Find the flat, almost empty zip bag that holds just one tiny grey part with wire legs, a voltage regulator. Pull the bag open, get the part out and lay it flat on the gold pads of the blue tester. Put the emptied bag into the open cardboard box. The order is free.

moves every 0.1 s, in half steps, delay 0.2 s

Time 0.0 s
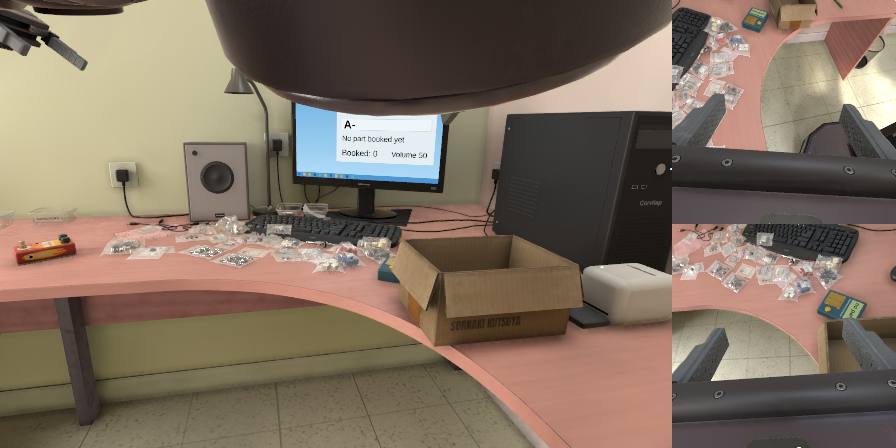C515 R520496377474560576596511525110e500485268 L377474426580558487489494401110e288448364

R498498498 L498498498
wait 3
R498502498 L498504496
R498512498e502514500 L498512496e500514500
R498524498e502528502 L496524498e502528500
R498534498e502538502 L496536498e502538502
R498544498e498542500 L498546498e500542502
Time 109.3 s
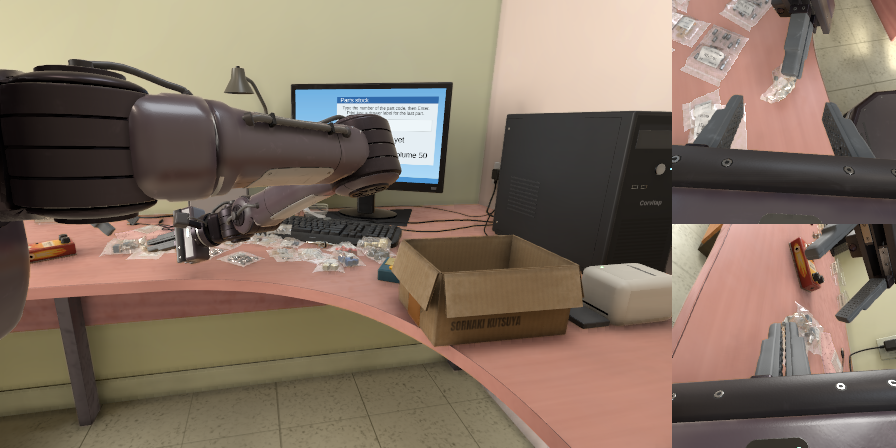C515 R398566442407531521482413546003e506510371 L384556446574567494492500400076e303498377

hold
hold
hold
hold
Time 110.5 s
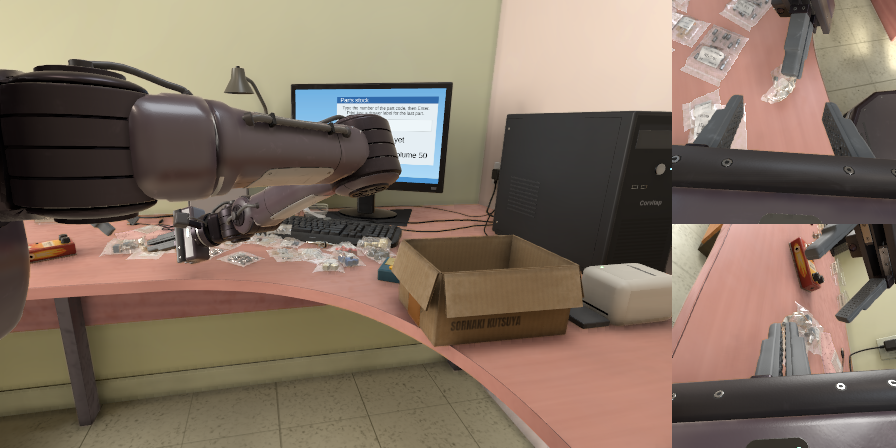C515 R398566442407531521482413546003e506510371 L384556446574567494492500400076e303498377

hold
hold
hold
hold
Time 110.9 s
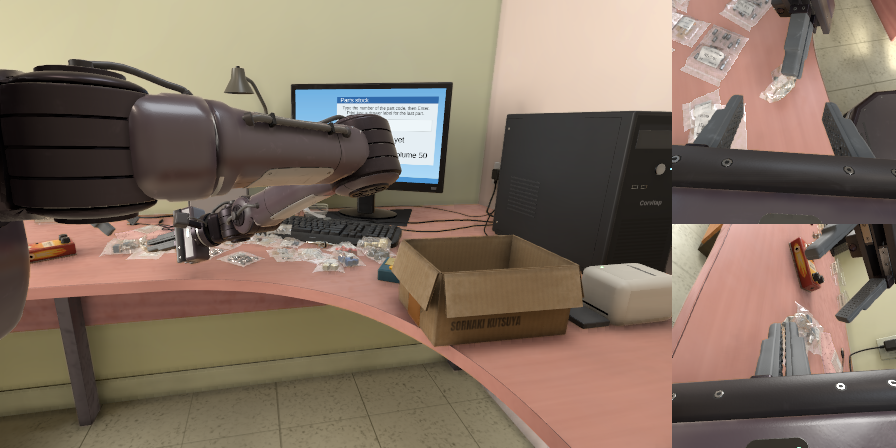C515 R398566442407531521482413546003e506510371 L384556446574567494492500400076e303498377

hold
hold
hold
hold
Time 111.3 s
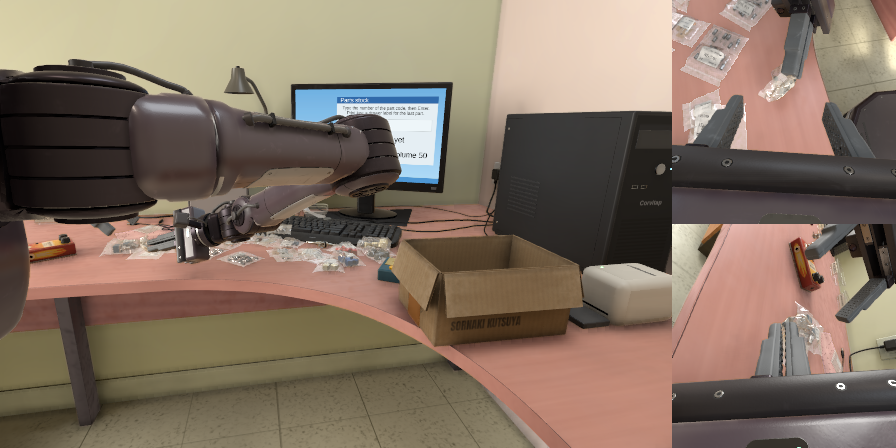C515 R398566442407531521482413546003e506510371 L384556446574567494492500400076e303498377

hold
hold
hold
hold
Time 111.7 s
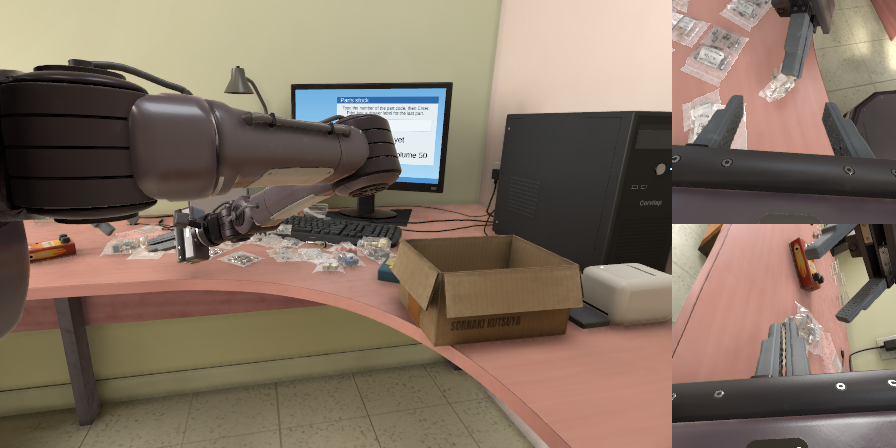C515 R398566442407531521482413546003e506510371 L384556446574567494492500400076e303498377

hold
hold
hold
hold
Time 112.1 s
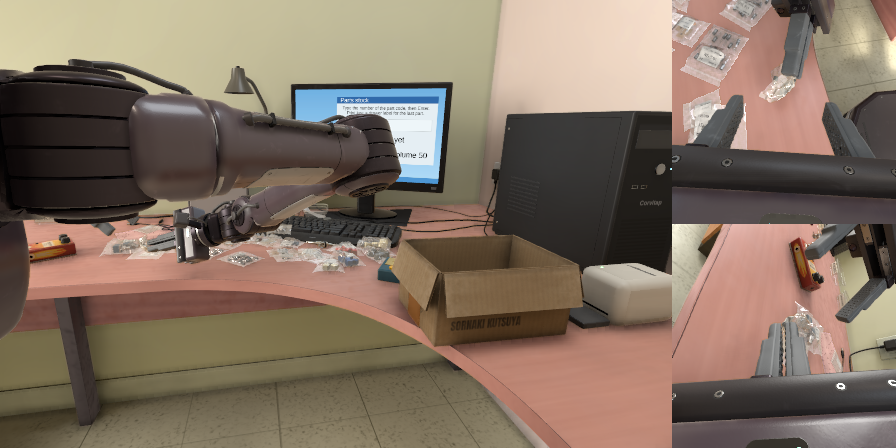C515 R398566442407531521482413546003e506510371 L384556446574567494492500400076e303498377

hold
hold
hold
hold
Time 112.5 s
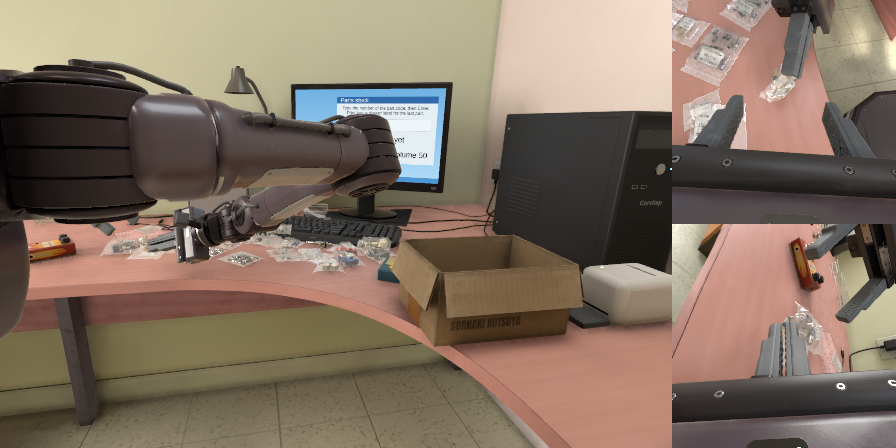C515 R398566442407531521482413546003e506510371 L384556446574567494492500400076e303498377

hold
hold
hold
hold
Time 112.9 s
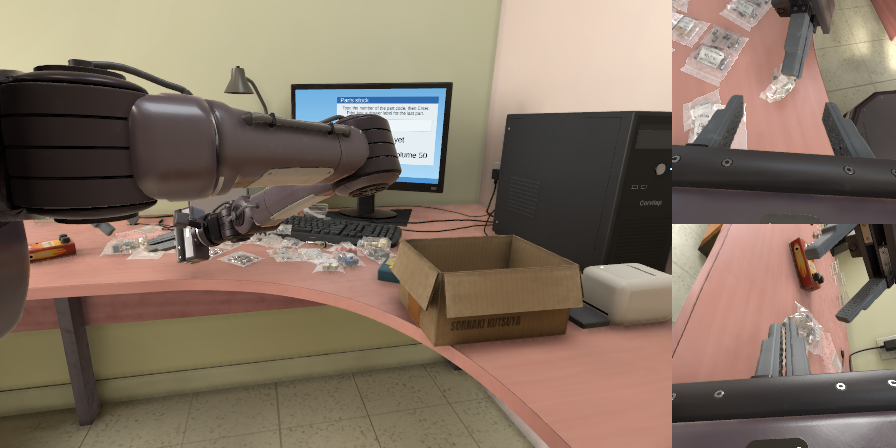C515 R398566442407531521482413546003e506510371 L384556446574567494492500400076e303498377

R502492498491510505500 L503498488500486502484
R504486498481522510500 L506494481500470504500
R502484496477526511500 L505490476500464504500
R502486498477524511500 L503488476499464506500
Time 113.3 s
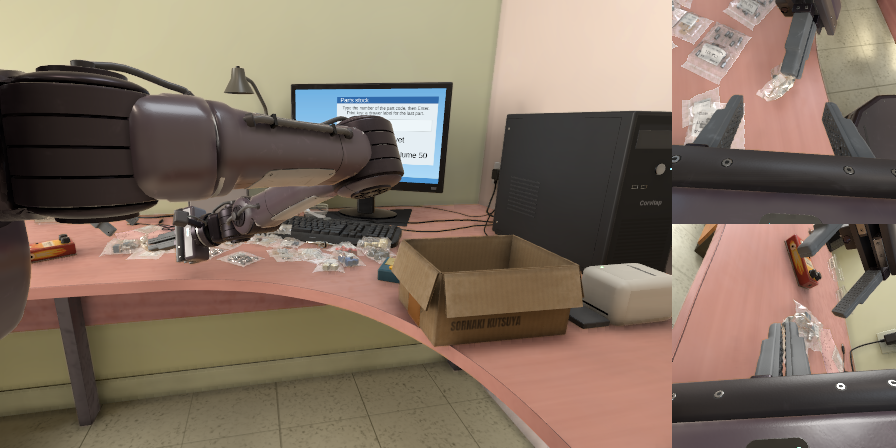C515 R399565443408529526489416554003e508510369 L385556445573568502503500400076e297501374

R506488501477524509500 L504490478497464506500
R506488501477524509500 L506492481498464504500
R506488499477524511500 L504492478500464504500
R506486499477524511500 L503490476499464506500
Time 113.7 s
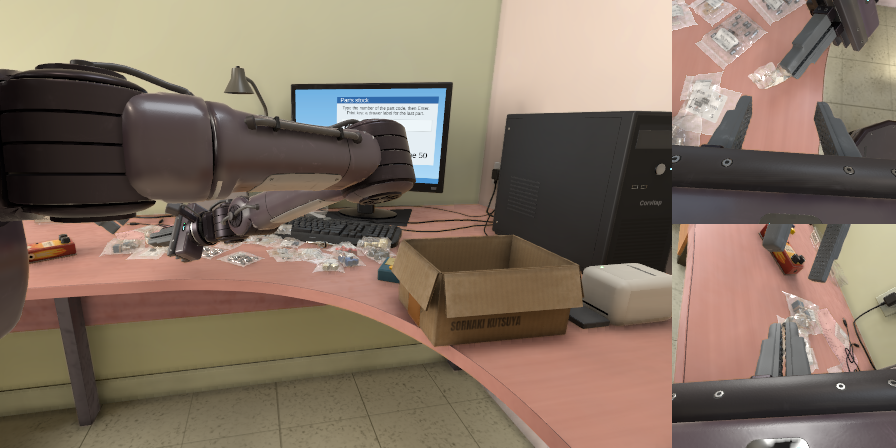C515 R400562443412528538506428569003e510511366 L386554440567571521531499405060e289503368

R504486496477524511500 L503492476499464506500
R506488497477524509500 L502492480500468504500
R506488499479524510500e507492493 L502496486498480502500
R504488498479522510500 L501496494500494502500
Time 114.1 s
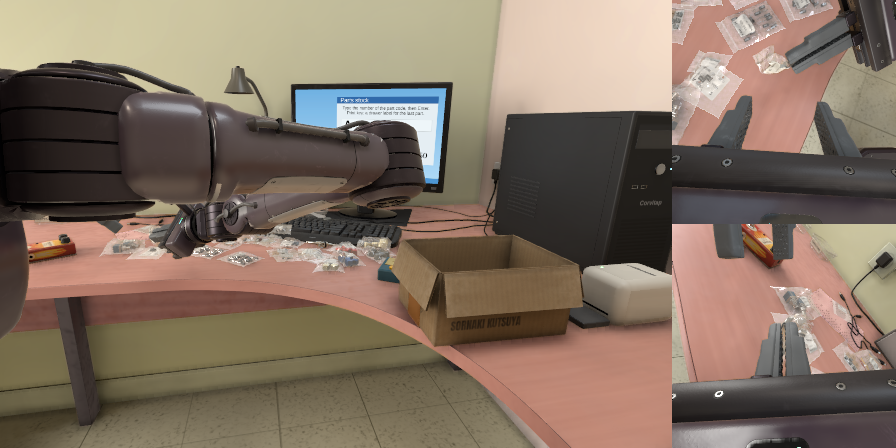C515 R402560443418529549526443578003e513512362 L387552435556574538555500417060e287503366

R502492500487514507500 L500498498
hold
hold
hold
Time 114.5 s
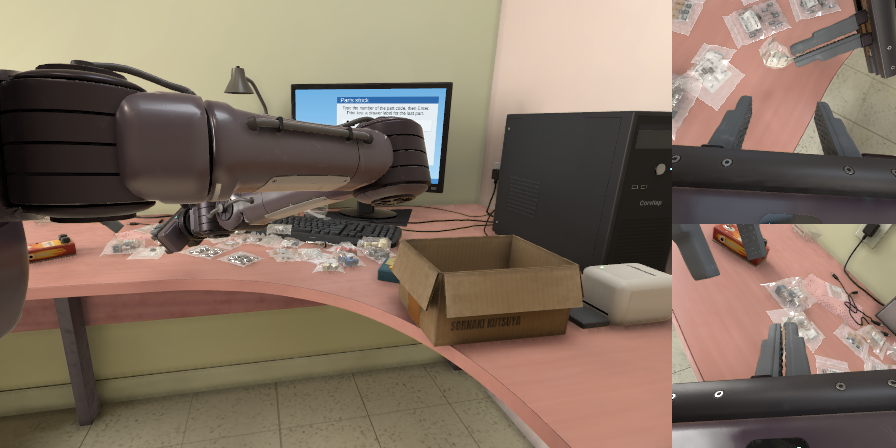C515 R402558443422530554537452580003e513511361 L387552435554574539558501418060e287503367

hold
hold
R498498498
hold
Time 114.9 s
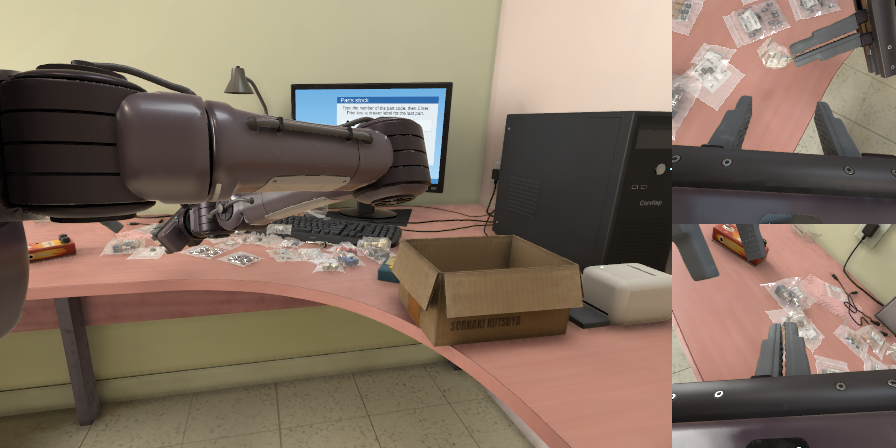C515 R402558443422530554537452580003e513511361 L387552435554574539558501418060e287503367

hold
R498498498472512519500
R498498498445522538500
R498500498439524543500
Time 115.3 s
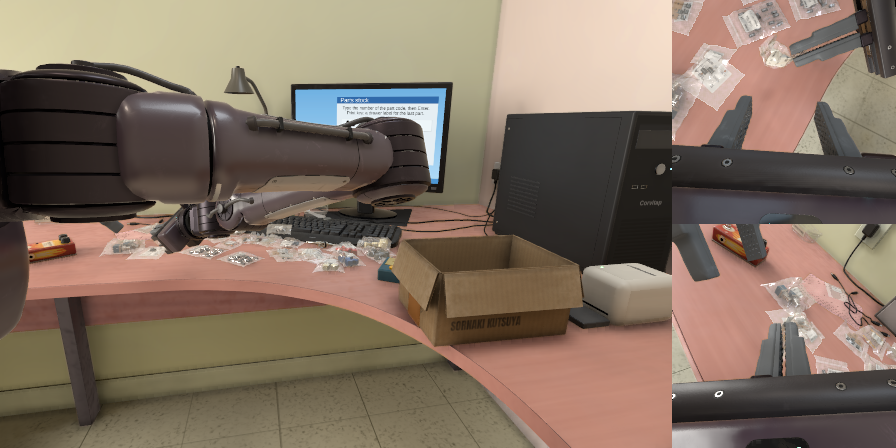C515 R402558443422531555543462582003e513511361 L387552435554574539558501418060e287503367

R500500498437526545500
R500500498437526545500
R498498498437526545500
R498498498437526545500
